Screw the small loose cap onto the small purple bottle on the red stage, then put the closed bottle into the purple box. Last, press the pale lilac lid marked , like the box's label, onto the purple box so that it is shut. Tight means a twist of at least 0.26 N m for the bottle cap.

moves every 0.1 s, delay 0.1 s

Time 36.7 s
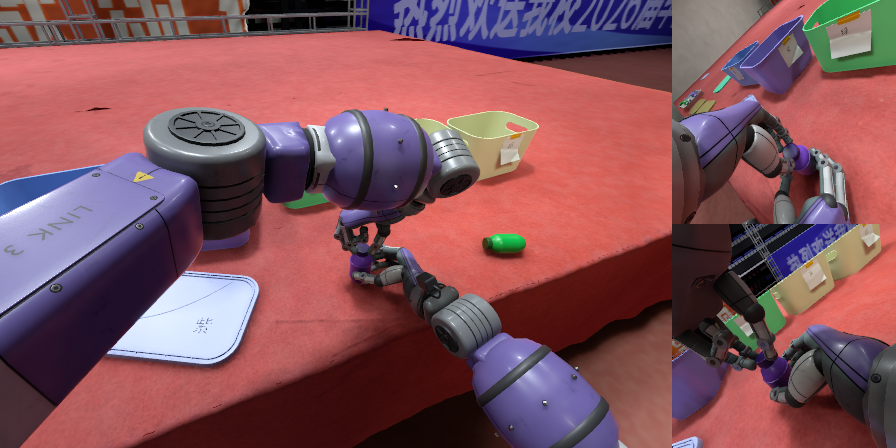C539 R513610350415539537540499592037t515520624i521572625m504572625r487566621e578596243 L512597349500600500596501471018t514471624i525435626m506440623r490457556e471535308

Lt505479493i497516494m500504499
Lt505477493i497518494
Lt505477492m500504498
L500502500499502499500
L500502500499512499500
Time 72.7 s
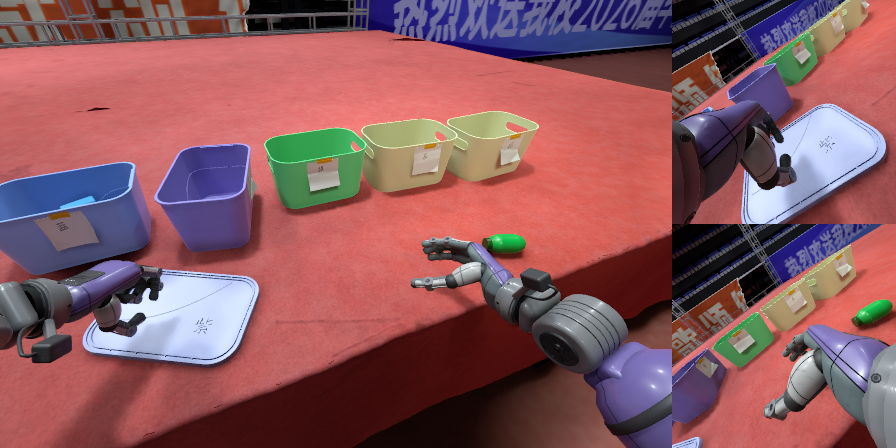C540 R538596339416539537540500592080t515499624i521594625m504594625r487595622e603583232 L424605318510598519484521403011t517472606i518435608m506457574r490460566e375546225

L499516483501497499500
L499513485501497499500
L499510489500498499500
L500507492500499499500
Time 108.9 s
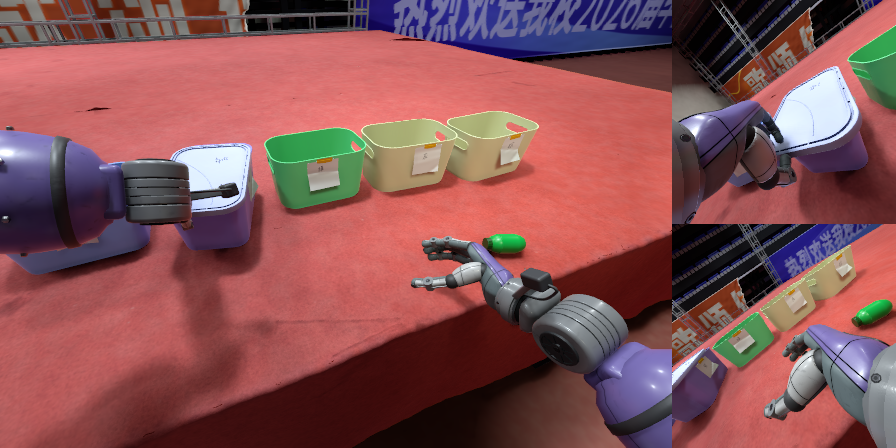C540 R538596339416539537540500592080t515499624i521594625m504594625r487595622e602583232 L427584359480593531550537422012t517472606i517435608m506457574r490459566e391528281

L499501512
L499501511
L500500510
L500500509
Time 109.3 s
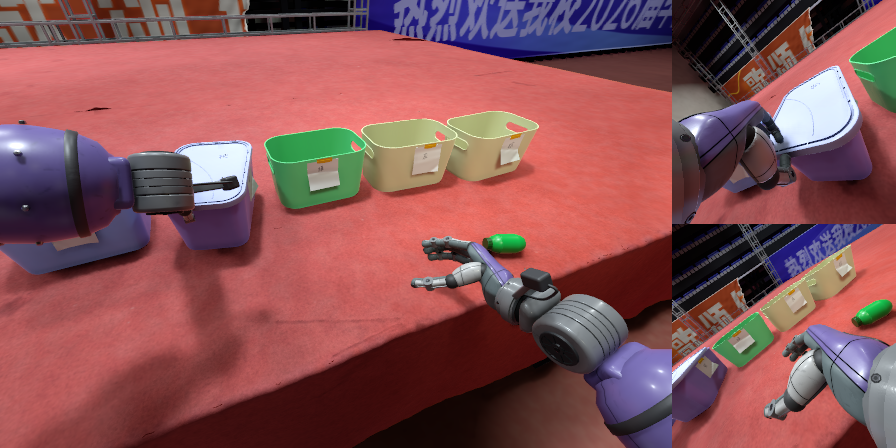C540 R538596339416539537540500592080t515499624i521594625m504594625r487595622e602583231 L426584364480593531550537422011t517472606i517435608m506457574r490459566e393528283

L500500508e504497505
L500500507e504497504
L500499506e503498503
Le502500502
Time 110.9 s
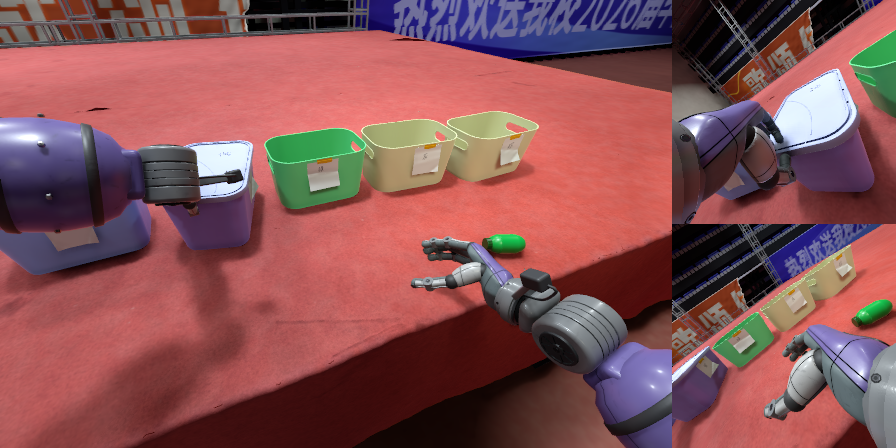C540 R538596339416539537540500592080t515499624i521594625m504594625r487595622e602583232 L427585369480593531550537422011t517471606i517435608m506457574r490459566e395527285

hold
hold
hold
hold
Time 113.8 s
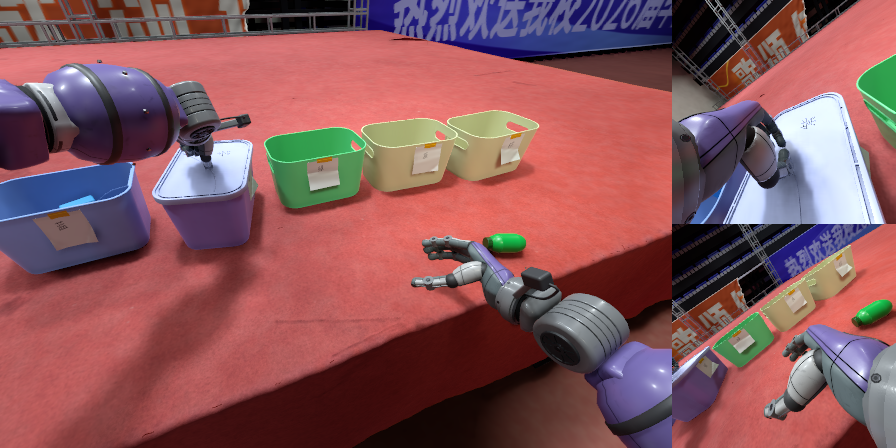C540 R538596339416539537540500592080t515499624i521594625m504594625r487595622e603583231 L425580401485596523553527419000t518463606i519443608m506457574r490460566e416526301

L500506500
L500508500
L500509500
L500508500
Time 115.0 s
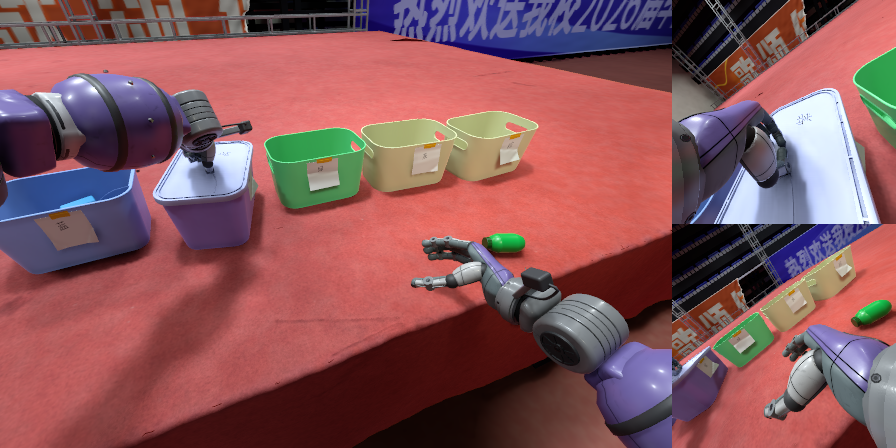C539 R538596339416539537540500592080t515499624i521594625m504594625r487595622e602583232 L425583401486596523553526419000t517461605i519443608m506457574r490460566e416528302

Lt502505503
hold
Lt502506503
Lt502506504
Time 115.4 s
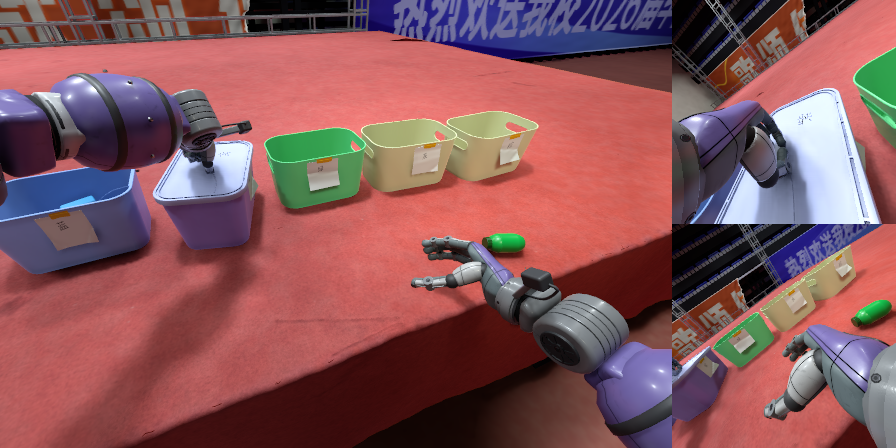C539 R538596339416539537540500592080t515499624i521594625m504594625r487595622e602583232 L425583401486596523553526419000t517461605i519443608m506457574r490460566e416528302

L498511501
L498508501t502507504
L499503501
L500494501
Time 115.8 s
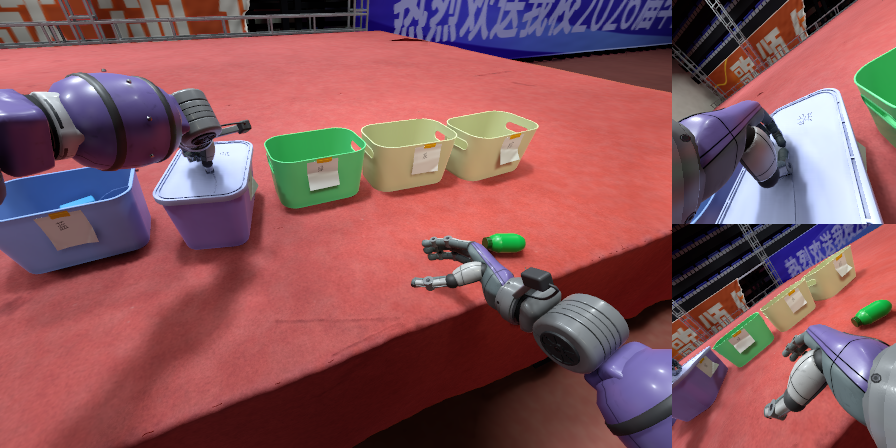C539 R538596339416539537540500592080t515499624i521594625m504594625r487595622e602583232 L425583401486597522553526419000t518462607i519443608m506457574r490460566e416527302

L501485499t501510502i499496500
L501475495t500511500i499491500
L501473489t498511498i498486500e490485492
L501474484t497512499i498483500e487483490
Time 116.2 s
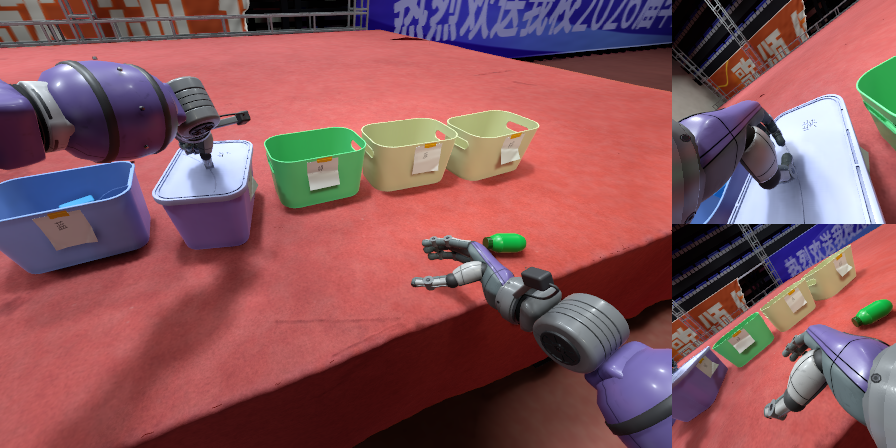C540 R538595339416539537540500592080t515499624i521594625m504594625r487595622e602583231 L425577400485596523552527419009t519472609i518440608m506457574r490460566e415525300

L503478480t495514505i497482507
L503481477t497514512i498482515
L503480477t499515515i499482516
L503484479t500518511i500483510
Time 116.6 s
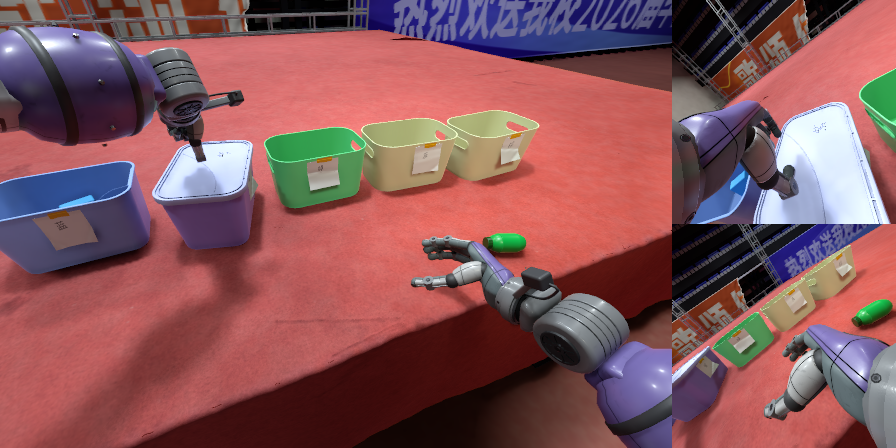C540 R538595339416539537540500592080t515499624i521594625m504594625r487595622e602583231 L426567392485596524552528419036t515488613i515417616m506457574r490460566e408519295

L503487484t503519504i500486502
L502491489t501514500i500490499
L501495493t500508499
hold
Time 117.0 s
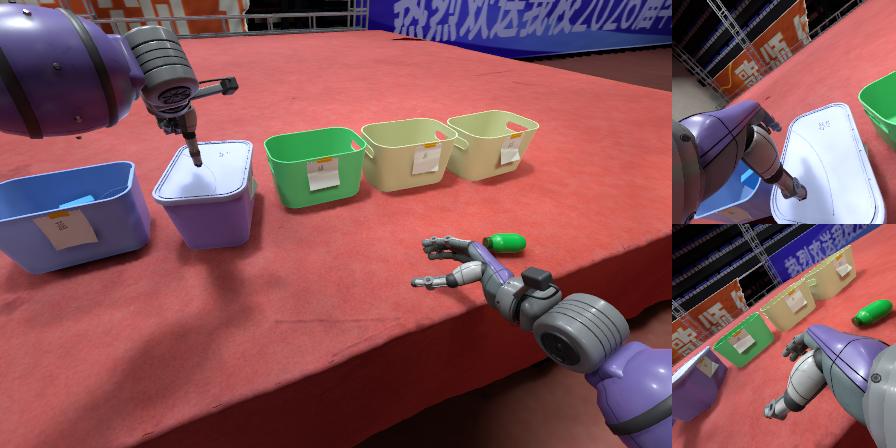C540 R538596339416539537540500592080t515499624i521594625m504594625r487595622e602583231 L427561384485596523552528420067t517509624i515398625m506457574r490460566e403517291

hold
hold
hold
hold
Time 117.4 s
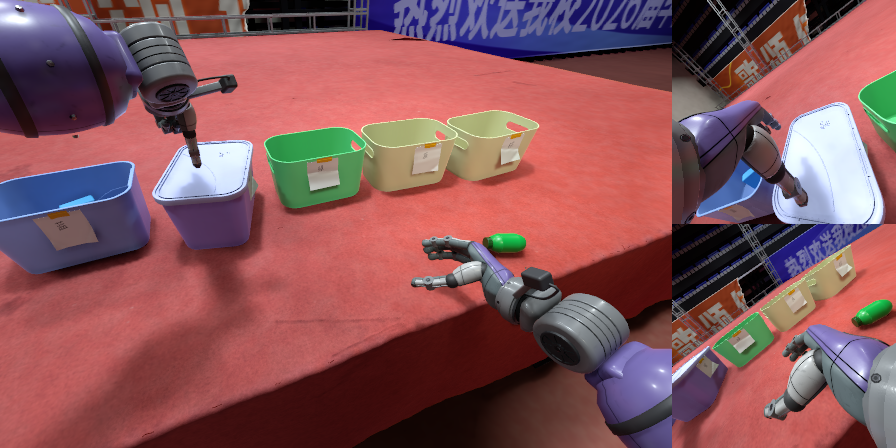C540 R538596339416539537540500592080t515499624i521594625m504594625r487595622e603583231 L427560384485596523552527419072t515512623i515395624m506457574r490460566e403517291

hold
hold
hold
hold
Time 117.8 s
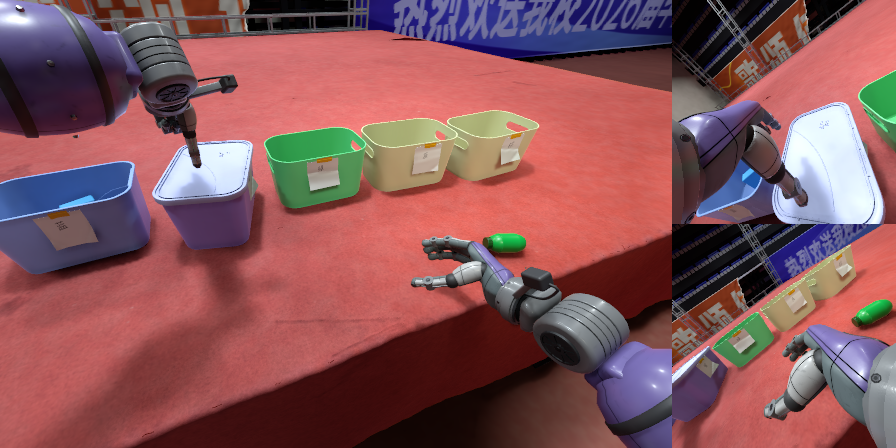C540 R538596339416539537540500592080t515499624i521594625m504594625r487595622e603583231 L427560384485596523552527419072t515512623i515395624m506457574r490460566e403517291

hold
hold
hold
hold
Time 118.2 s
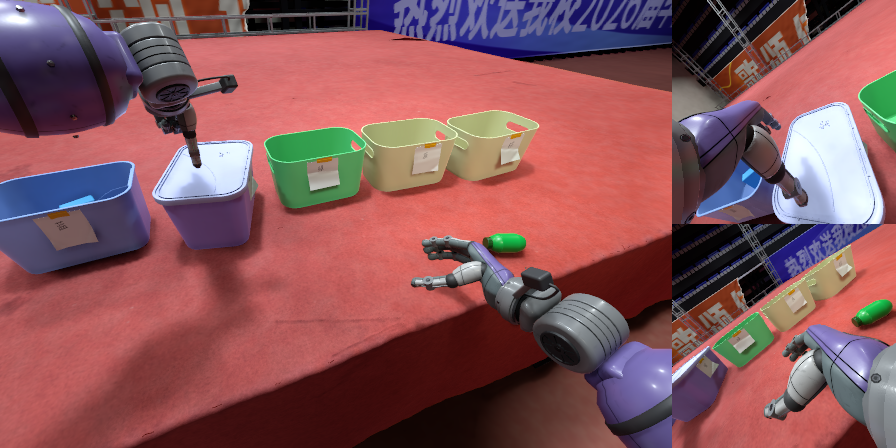C540 R538596339416539537540500592080t515499624i521594625m504594625r487595622e603583231 L427560384485596523552527419072t515512623i515395624m506457574r490460566e403517291

hold
hold
hold
hold
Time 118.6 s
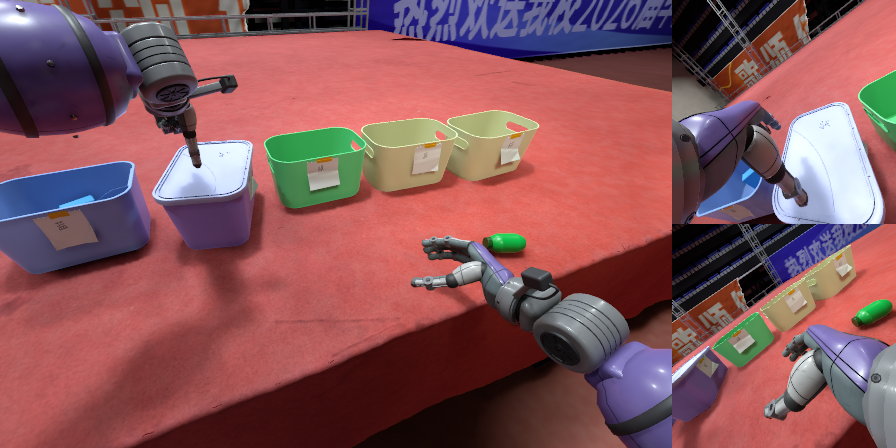C540 R538596339416539537540500592080t515499624i521594625m504594625r487595622e603583231 L427560384485596523552527419072t515512623i515395624m506457574r490460566e403517291

hold
hold
hold
hold
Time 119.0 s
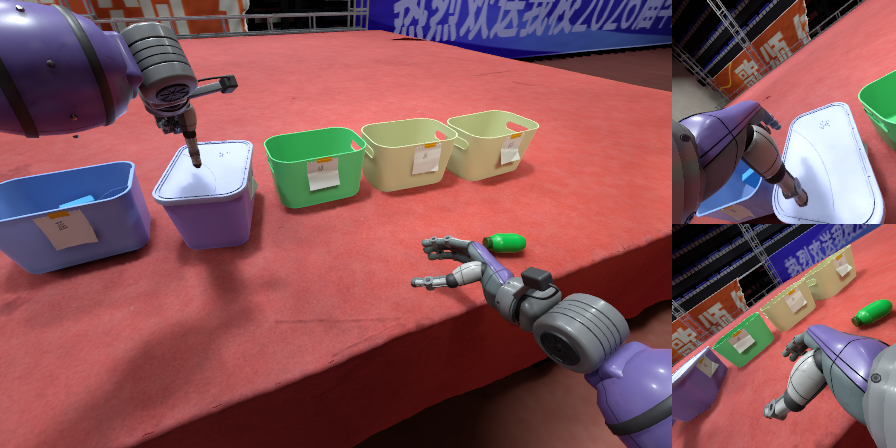C540 R538596339416539537540500592080t515499624i521594625m504594625r487595622e603583231 L427560384485596523552527419072t515512623i515395624m506457574r490460566e403517291

done
